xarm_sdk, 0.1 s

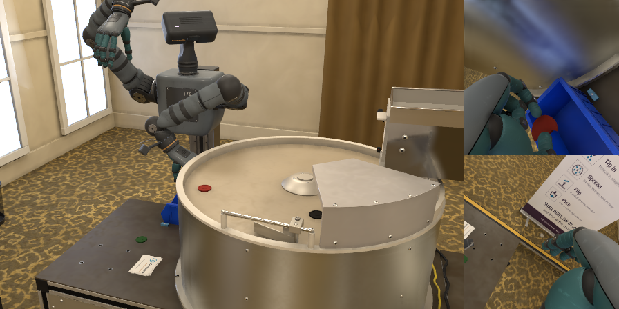R 383 -76 1377, 0 0 -100, 100 0 0, 96, tips 15 -12 123, 21 106 124, 4 106 125, -13 107 122, -28 104 102. L 378 135 984, -17 0 -99, -7 -100 2, 11, tips 18 -28 107, 18 -64 108, 6 -44 65, -10 -42 58, -22 -41 53. Camera 1571 684 1611, -88 -30 -37, -32 95 0
right.set_servo_cartesian([383.3, -75.9, 1377.2, -179.9, 0.0, 89.9])
right.set_gripper_position(850)
right.move_thumb(15.0, -12.0, 123.1)
right.move_index(21.1, 105.6, 124.2)
right.move_middle(3.9, 106.3, 125.3)
right.move_ring(-12.5, 106.7, 121.6)
right.move_little(-28.2, 104.3, 102.2)
left.set_servo_cartesian([378.4, 134.5, 983.6, 179.1, 9.5, -4.2])
left.set_gripper_position(97)
left.move_thumb(17.6, -28.3, 107.0)
left.move_index(17.6, -64.1, 107.6)
left.move_middle(6.3, -44.3, 64.8)
left.move_ring(-10.3, -41.6, 57.8)
left.move_little(-21.7, -40.9, 52.8)

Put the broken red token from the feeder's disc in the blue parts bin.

right.set_servo_cartesian([383.1, -75.9, 1377.3, -179.9, 0.0, 89.9])
left.set_servo_cartesian([376.4, 135.4, 961.2, 179.4, 9.6, -3.1])
left.set_gripper_position(0)
left.move_thumb(18.2, -31.3, 105.3)
left.move_index(18.5, -60.8, 106.3)
left.move_middle(6.3, -43.7, 65.2)
left.move_ring(-10.6, -41.8, 57.6)
left.move_little(-21.0, -40.5, 53.1)
